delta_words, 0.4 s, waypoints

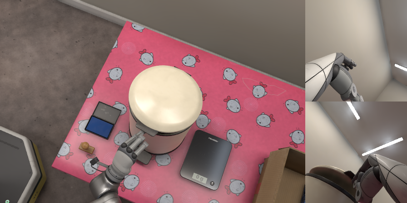R 36 1075 277, 67 7 74, 5 -100 5, 0, tips 22 47 87, 19 50 134, 6 48 80, -11 43 71. L -590 683 835, 93 -17 -34, -28 30 -91, 104, tips 9 10 133, 25 -112 135, 7 -113 135, -11 -113 131. Camera 1451, 5 94 33, 100 -6 0

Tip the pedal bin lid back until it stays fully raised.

R right 19 up 87 away 34 tipnear 1 tipleft 1t500500500i499503501m500499501r500500500 L right 0
